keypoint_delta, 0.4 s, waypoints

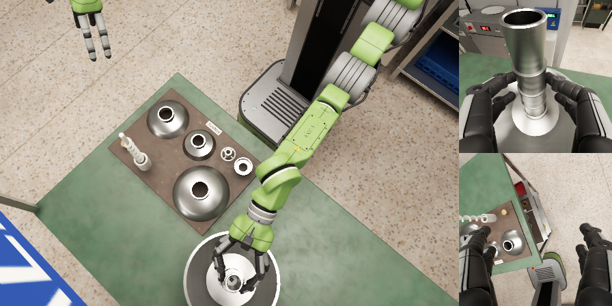R -352 779 569, -12 93 -35, -46 26 85, 126, tips 18 -74 147, 18 74 147, -18 74 147, -18 -74 147. L 11 818 -19, -37 49 -79, -89 5 45, 33, tips 18 18 146, 18 -31 147, -18 -40 147, -18 40 147. Base. Camera 1033, 1 95 31, 100 -1 0

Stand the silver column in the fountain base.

R500500501i500500500m500500500 L500501501517499492483501509t500502498i500503498m500500500r500500500 B500500500
